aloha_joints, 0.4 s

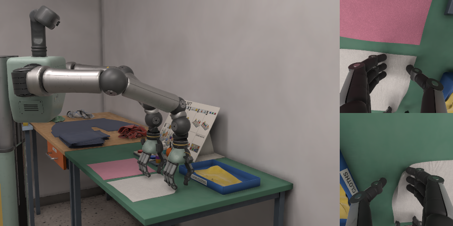R joints 95 22 -123 60 -66 19 -77, 654 -254 29, -2 -1 -100, -89 -46 3, 44, tips 0 -32 145, 23 30 147, 0 30 147, -23 30 146. L joints 92 -11 -115 60 -68 15 11, 548 -95 25, -2 -1 -100, 89 46 -3, 43, tips 0 32 145, 23 -30 146, 0 -30 147, -23 -30 147. Torso joints 717. Base. Camera 546 -1745 566, 5 98 -17, 100 -5 0
[1.598, -0.195, -1.999, 1.052, -1.193, 0.255, 0.198, 0.34, 0.000, 0.032, 0.145, 0.023, -0.030, 0.146, 0.000, -0.030, 0.147, -0.023, -0.030, 0.147, 1.657, 0.383, -2.153, 1.045, -1.145, 0.338, -1.339, 0.35, 0.000, -0.032, 0.145, 0.023, 0.030, 0.147, 0.000, 0.030, 0.147, -0.023, 0.030, 0.146, 0.717, 0.000, 0.000, 0.000]

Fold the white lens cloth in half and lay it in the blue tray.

[1.584, -0.200, -2.006, 1.041, -1.184, 0.249, 0.195, 0.35, 0.000, 0.032, 0.145, 0.023, -0.030, 0.146, 0.000, -0.030, 0.147, -0.023, -0.030, 0.147, 1.627, 0.269, -2.195, 0.839, -1.153, 0.437, -1.405, 0.35, 0.000, -0.032, 0.145, 0.023, 0.030, 0.146, 0.000, 0.030, 0.147, -0.023, 0.030, 0.146, 0.717, 0.000, 0.000, 0.000]
